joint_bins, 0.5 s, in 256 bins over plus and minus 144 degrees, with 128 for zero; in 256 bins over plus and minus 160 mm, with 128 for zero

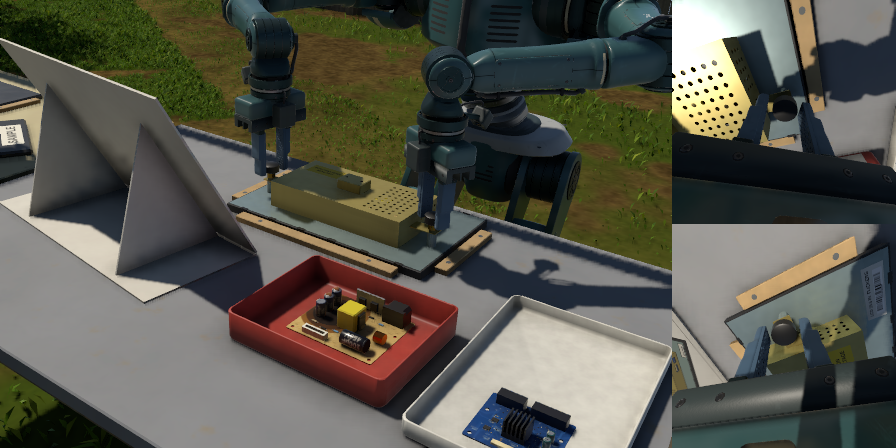R joints 86 33 -89 86 -93 88 155, 515 -153 64, 0 0 -100, -98 21 0, 35. L joints 90 33 -95 86 -90 85 -155, 515 154 64, -1 1 -100, 48 88 0, 35. Torso joints 378. Base. Camera 1392 586 520, -74 -51 -44, -58 81 3

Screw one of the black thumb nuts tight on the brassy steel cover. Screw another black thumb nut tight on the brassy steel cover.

128 128 128 128 128 128 81 81 128 128 127 128 128 128 175 82 127 128 128 128
